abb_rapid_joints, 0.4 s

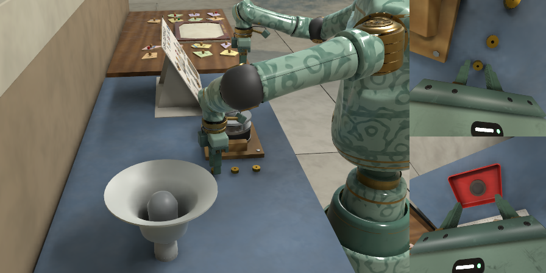R joints 57 41 -37 85 108 -136 55, 536 -340 125, 0 0 -100, -35 94 0, 75. L joints 90 45 -113 104 98 -75 120, 446 226 23, 0 -1 -100, -59 81 0, 34. Torso joints 312. Base. Camera 86 1215 688, 32 -82 -47, -93 -36 -1
T_ROB_R: MoveAbsJ [56.6,41.3,-37.2,85.5,107.7,-136.1,55.4], vmax, fine, tool0;
T_ROB_R: g_MoveTo 75.2;
T_ROB_L: MoveAbsJ [90.0,44.9,-113.2,103.8,97.5,-74.6,120.1], vmax, fine, tool0;
T_ROB_L: g_MoveTo 33.8;
Set_torso [311.7];
Set_base [0.0,0.0,0.0];

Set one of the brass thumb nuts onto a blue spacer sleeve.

T_ROB_L: MoveAbsJ [88.8,44.4,-113.2,102.7,96.5,-73.6,119.5], vmax, fine, tool0;
Set_base [-0.1,0.0,0.0];
